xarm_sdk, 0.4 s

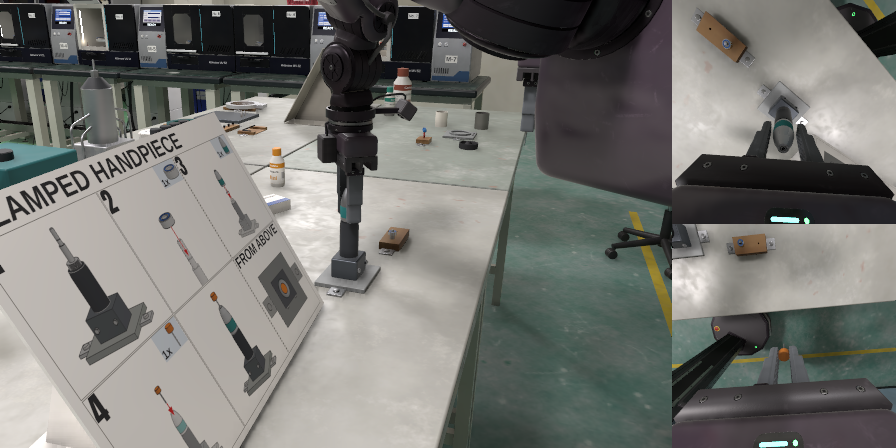R 384 -237 217, -1 0 -100, 56 -83 0, 14. L 444 90 113, 0 0 -100, -93 36 0, 36. Base. Camera -209 601 395, 75 -56 -34, -60 -80 1
right.set_servo_cartesian([384.2, -237.0, 217.3, -179.8, 0.3, 33.8])
right.set_gripper_position(112)
left.set_servo_cartesian([444.2, 90.2, 112.6, 180.0, -0.2, -111.0])
left.set_gripper_position(275)
base.move(0.0, 0.0, 0.0)

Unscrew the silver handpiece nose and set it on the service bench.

right.set_gripper_position(0)
left.set_servo_cartesian([444.8, 90.1, 113.5, 180.0, 0.3, -161.4])
base.move(-0.1, -0.1, 0.0)
